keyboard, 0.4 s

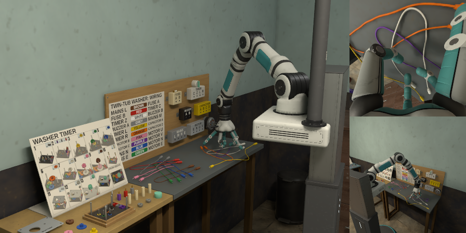R 279 690 2280, 5 100 -4, 57 1 82, 40, tips 0 -28 133, 113 -37 129, 17 23 133, -16 23 133, -111 -36 131. Base. Camera 721, 0 22 97, 100 0 0

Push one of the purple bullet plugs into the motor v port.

> f14 k2 l4
